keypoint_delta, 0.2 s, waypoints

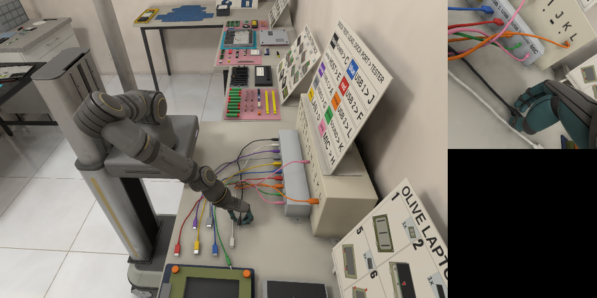R 12 763 497, -1 100 -5, 98 0 -17, 17, tips 13 24 104, 20 54 106, 6 54 105. Base. Camera 776, -4 67 74, 100 5 0

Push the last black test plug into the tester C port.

R500502500508500498489500501t500504500i500493499m500496500
